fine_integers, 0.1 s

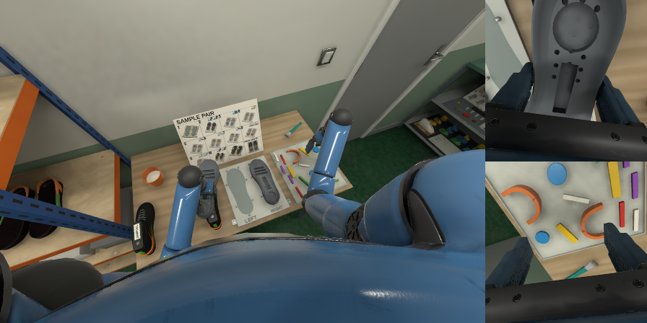R 487 -450 173, 8 -5 -100, 0 100 -5, 94. L 369 103 140, 10 -3 -99, 19 98 -1, 79. Base. Head -10 60. Camera 96 -12 852, 49 -9 -87, -18 -98 0
48733,-44977,17273,1,30566,-724,9400,36950,10308,14046,2898,30214,-245,7910,0,0,0,-1774,10490

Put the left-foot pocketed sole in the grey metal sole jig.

48740,-44988,17269,1,30563,-712,9400,36712,5075,13494,980,30609,-576,6940,-11,2,-1,-1791,10477
